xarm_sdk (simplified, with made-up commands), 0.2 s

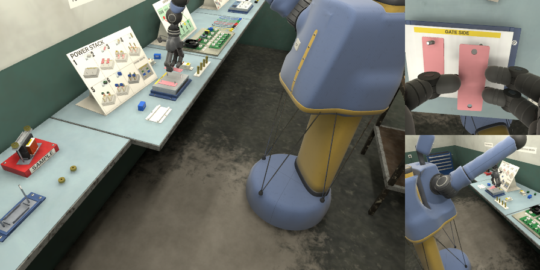R 741 -178 917, 5 2 -100, -43 -90 -4, 27, tips 0 -26 159, 15 24 159, -15 23 160. Base. Camera 753 1184 1579, -10 -77 -63, -99 11 3
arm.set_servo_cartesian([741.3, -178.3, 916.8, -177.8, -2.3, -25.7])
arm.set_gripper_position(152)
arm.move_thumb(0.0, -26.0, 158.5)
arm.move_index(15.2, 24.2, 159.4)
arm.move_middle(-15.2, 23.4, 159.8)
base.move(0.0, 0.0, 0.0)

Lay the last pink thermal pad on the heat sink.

arm.set_servo_cartesian([739.6, -189.7, 893.9, -179.9, 0.6, -25.7])
arm.set_gripper_position(70)
arm.move_thumb(0.0, -23.6, 157.5)
arm.move_index(15.2, 21.4, 158.5)
arm.move_middle(-15.2, 21.2, 159.0)
